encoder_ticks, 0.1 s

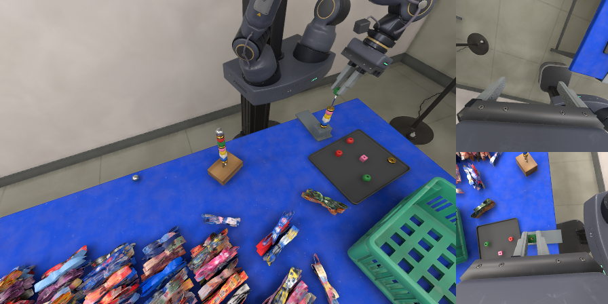R joints -32 34 0 95 -37 88 -33, 409 -126 203, -9 -50 -86, -98 18 0, 17. L joints 11 7 -3 78 -19 90 -14, 406 400 323, 0 0 -100, 0 -100 0, 110. Torso joints 536. Base. Camera 698 -641 607, -54 25 -80, 51 86 -8
1684,2432,2048,3126,1629,3054,1671,17,2169,2130,2016,2941,1831,3067,1888,110,536,0,0,2048

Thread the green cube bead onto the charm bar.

1687,2440,2047,3134,1626,3040,1678,12,2169,2130,2016,2941,1831,3067,1888,110,536,0,0,2048
